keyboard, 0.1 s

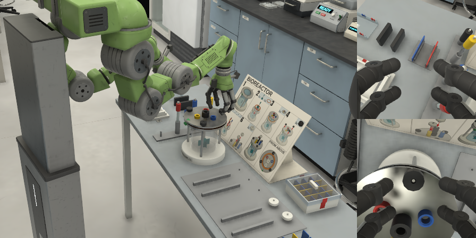R 194 827 1583, 0 100 0, 63 0 -78, 50, tips 19 -33 147, 18 33 147, -18 32 146, -18 -33 147. L 1 786 1769, 42 75 50, 76 0 -65, 36, tips 18 26 147, 18 -26 147, -18 -26 147, -18 26 147. Base. Camera 1033, 2 49 87, 100 -3 0

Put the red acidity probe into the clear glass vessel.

R> d8 r7 s13 i1 l1 x1 L> f1 s2
